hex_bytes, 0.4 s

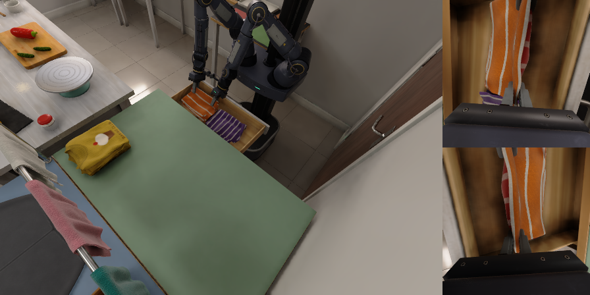R -99 990 1015, -16 91 -38, -60 -39 -69, 10. L 21 990 914, -37 91 -19, 58 39 72, 10. Base. Camera 1747, 6 86 51, 100 -7 0

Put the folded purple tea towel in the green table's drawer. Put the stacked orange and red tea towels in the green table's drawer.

7FF7C97DA8017FE816B908098467DA811802802B95800800800
